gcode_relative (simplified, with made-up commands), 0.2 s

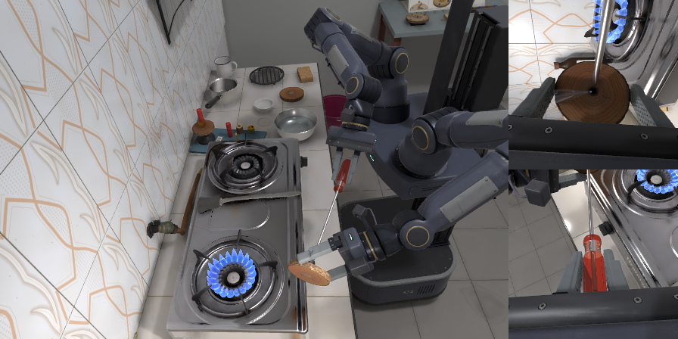R 366 333 274, 35 60 -72, 86 -51 0, 25. L 485 546 227, 94 6 -35, -35 1 -94, 92. Base. Camera 568 955 932, 1 -73 -69, -99 8 -11

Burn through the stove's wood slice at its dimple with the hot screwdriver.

T1 G91 G1 X0.0 Y0.0 Z0.0 A0.0 B0.0 C0.0 S0.2
T2 G91 G1 X0.0 Y0.0 Z0.0 A0.0 B0.0 C0.0 S82.1
